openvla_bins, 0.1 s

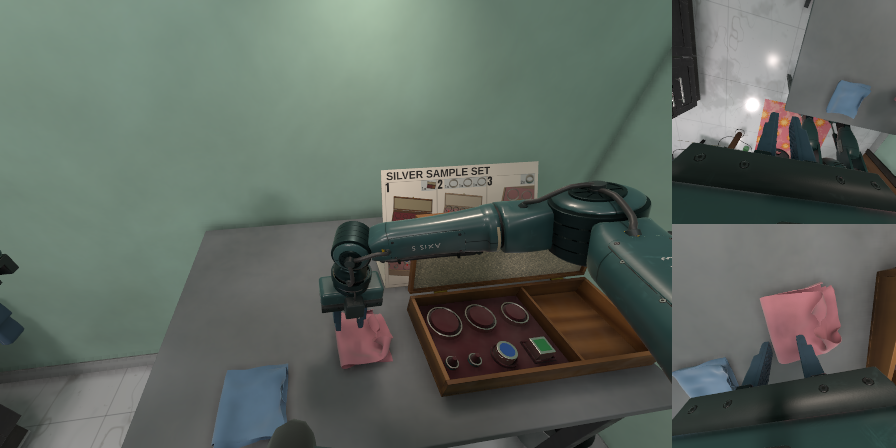R 26 200 561, 0 80 60, 99 -9 12, 35. L -387 123 312, 0 80 60, 99 -8 11, 16. Base. Head -8 37. Camera 568, 0 -80 -60

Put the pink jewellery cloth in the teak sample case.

126 128 128 128 128 128 80 128 128 128 128 128 128 38 128 128 128 128 128
